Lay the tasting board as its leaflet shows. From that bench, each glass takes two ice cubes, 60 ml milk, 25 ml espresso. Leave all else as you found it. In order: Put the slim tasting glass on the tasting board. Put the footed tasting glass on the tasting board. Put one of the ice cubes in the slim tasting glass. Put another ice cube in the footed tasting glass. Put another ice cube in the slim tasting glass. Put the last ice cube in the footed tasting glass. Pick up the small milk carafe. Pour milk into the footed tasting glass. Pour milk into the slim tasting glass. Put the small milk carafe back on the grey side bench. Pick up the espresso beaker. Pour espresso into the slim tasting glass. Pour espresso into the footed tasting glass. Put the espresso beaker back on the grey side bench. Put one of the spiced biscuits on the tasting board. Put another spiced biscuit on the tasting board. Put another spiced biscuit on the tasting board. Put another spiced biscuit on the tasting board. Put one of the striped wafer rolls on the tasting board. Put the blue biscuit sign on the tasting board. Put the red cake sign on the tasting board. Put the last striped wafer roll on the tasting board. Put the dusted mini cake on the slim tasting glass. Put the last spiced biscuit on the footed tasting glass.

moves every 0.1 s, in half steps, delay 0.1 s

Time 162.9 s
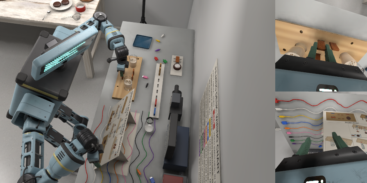C554 R460819380514599501489500599072e394794337 L483859551500600500515500599026e443797616

L500502500
L500504500
L500506500
L500508498
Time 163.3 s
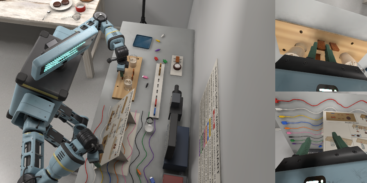C554 R461819380514599501489500599072e394794337 L483859551500600500515500599026e443798616

L500508498
L500508500
L500510500
L500512500
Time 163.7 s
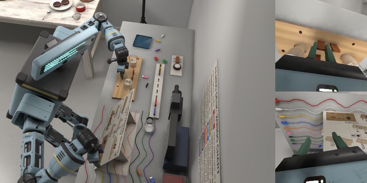C554 R461819380514599501489500599072e394794337 L483861551500600500515500599026e443798616

L500510500
hold
L500500500
hold
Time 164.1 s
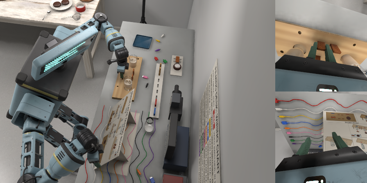C554 R460819380514599501489500599072e394794337 L483862551501600500515500599026e443799616

hold
hold
hold
hold
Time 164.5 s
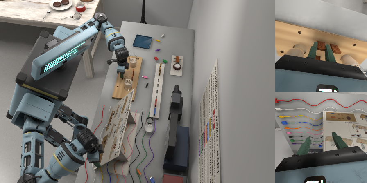C554 R461819380514599501489500599072e394794337 L483862551500600500515500599026e443799616

L500500500500500500512
hold
hold
hold
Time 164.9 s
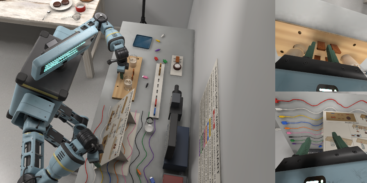C554 R461819380514599501489500599072e394794337 L483862551500600500515500599038e443799616

hold
hold
L500478500
L504456500
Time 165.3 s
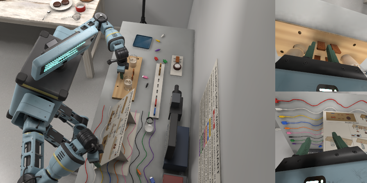C554 R461819380514599501489500599072e394794337 L483862551500600500515500599038e443799616

L518446502
L538446506500500502497
L567448509
L595452512500500500497
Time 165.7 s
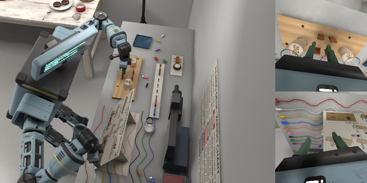C554 R460819380514599501489500599072e394794337 L489850552500600500515500599035e444796616

L607460515
L613468516e555496460
L613476516e557492454
L615478516500500500495e558494448
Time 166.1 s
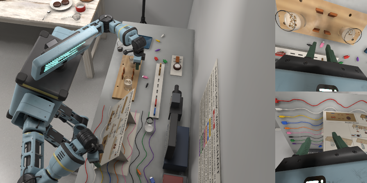C554 R461819380514599501489500599072e394794337 L512842554500600499515501599033e455796608

L615486516e561494440
L615492514e561490432
L609504516
L597512514
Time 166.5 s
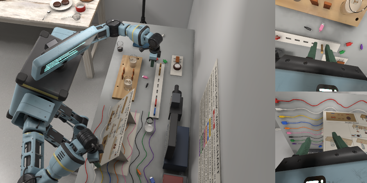C554 R461819380514599501489500599072e394794337 L537839557499600499515502599028e468794595

L563526511
L532530505
L512522503
hold
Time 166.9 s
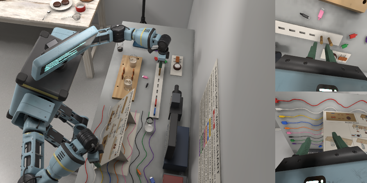C554 R461819380514599501489500599072e394794337 L548844559499600499515501599028e475794583

hold
hold
L500518502
L500538502500500498500
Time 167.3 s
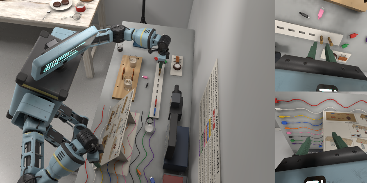C554 R461819380514599501489500599072e394794337 L549844559500600499515501599028e476795583

L498550502
L500552500
L500546500
L500536500
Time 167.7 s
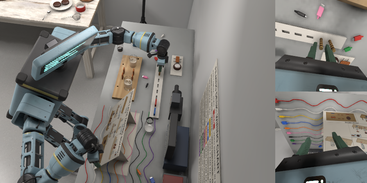C554 R460819380514599501489500599072e394794337 L548855559500600499515501599028e475799583

L500518500
hold
L500500500
L500500500500500500484
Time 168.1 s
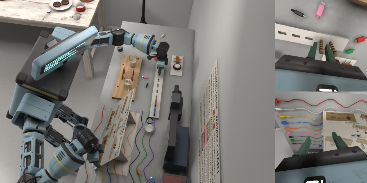C554 R460819380514599501489500599072e394794337 L548858559500600499515501599028e475801582

hold
hold
hold
hold
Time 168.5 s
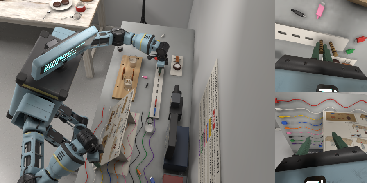C554 R461819380514599501489500599072e394794337 L548858559500600499515501599012e475801582

hold
hold
hold
hold
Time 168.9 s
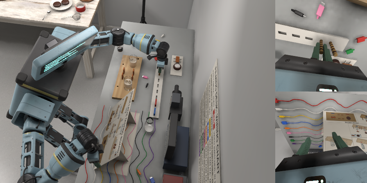C554 R461819380514599501489500599072e394794337 L548858559500600499515501599012e475801582

hold
hold
hold
hold
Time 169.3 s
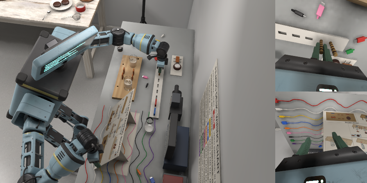C554 R461819380514599501489500599072e394794337 L548858559500600499515501599012e475801582

hold
hold
hold
hold
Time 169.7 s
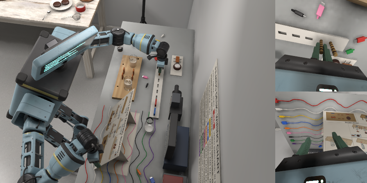C554 R461819380514599501489500599072e394794337 L548858559500600499515501599012e475801582

hold
hold
hold
hold
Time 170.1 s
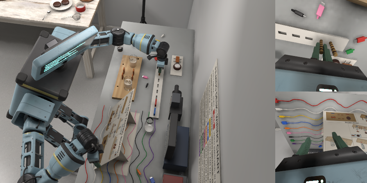C554 R461819380514599501489500599072e394794337 L548858559500600499515501599012e475801582

hold
hold
hold
hold
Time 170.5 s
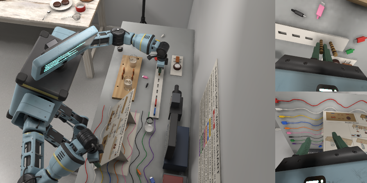C554 R461819380514599501489500599072e394794337 L548858559500600499515501599012e475801582

hold
hold
hold
hold
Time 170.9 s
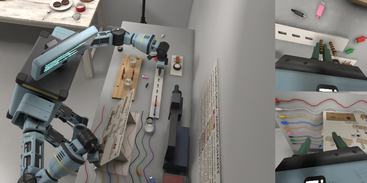C554 R461819380514599501489500599072e394794337 L548858559500600499515501599012e475801582

hold
hold
hold
hold
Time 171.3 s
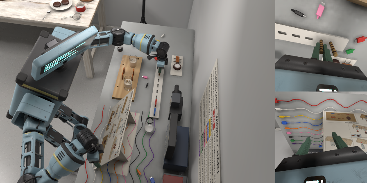C554 R461819380514599501489500599072e394794337 L548858559500600499515501599012e475801582

hold
hold
hold
hold
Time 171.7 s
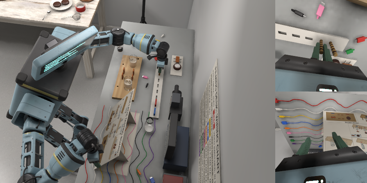C554 R461819380514599501489500599072e394794337 L548858559500600499515501599012e475801582

hold
hold
hold
hold
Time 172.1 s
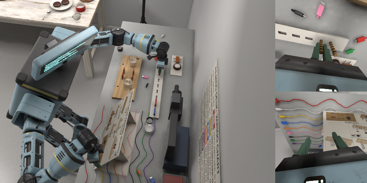C554 R461819380514599501489500599072e394794337 L548858559500600499515501599012e475801582

hold
hold
hold
hold
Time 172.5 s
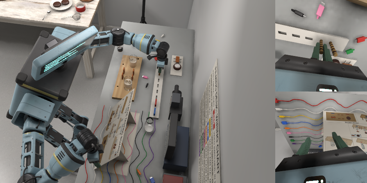C554 R461819380514599501489500599072e394794337 L548858559500600499515501599012e475801582

hold
hold
hold
hold
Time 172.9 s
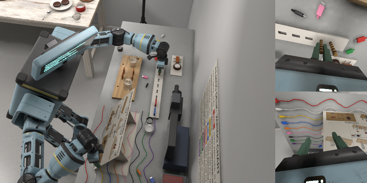C554 R461819380514599501489500599072e394794337 L548858559500600499515501599012e475801582

hold
hold
hold
L500482500
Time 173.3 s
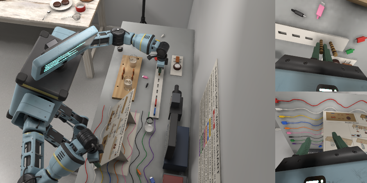C554 R461819380514599501489500599072e394794337 L548858559500600499515501599012e475801582

L498462498
L487452487e497476514
L473456473
L453462453
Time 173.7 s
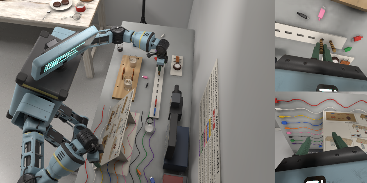C554 R461819380514599501489500599072e394794337 L546851557500600500515500599012e474798584

L433470435
L423478426
L420486423
L420492423e493498511
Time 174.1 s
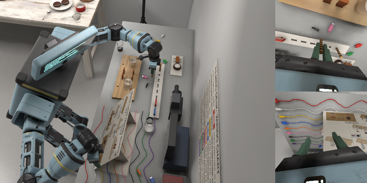C554 R460819380514599501489500599072e394794337 L532845543501600500515500599012e471798590

L420496421e500502500
L418500421e503508494
L418506421
L420512421
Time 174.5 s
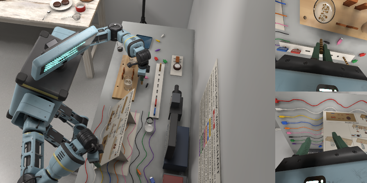C554 R460819380514599501489500599072e394794337 L514844527501600500515500599012e470799590

L424518424
L436528437
L454534455
L474538477
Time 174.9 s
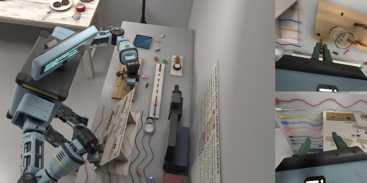C554 R460819380514599501489500599072e394794337 L499849512501600500515500599012e473803585

L491532493
L500520500
hold
hold
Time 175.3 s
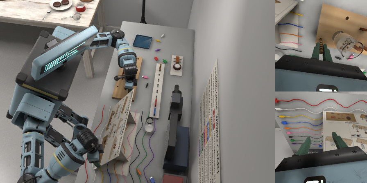C554 R461819380514599501489500599072e394794337 L497855510500600500515500599012e473806583

hold
L500500500
L498502498
L498502498500502500500
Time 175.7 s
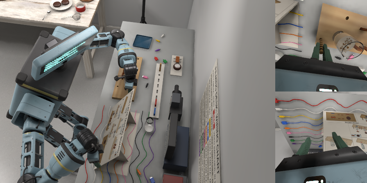C554 R461819380514599501489500599072e394794337 L497855510500600500515500599012e473807583

L500504498
L502506500
L500508500
L500508500
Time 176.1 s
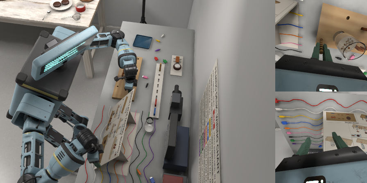C554 R461819380514599501489500599072e394794337 L497856510500600500516500599012e473807583

L500508500
L500510500e500496502
L500512500
L500508502
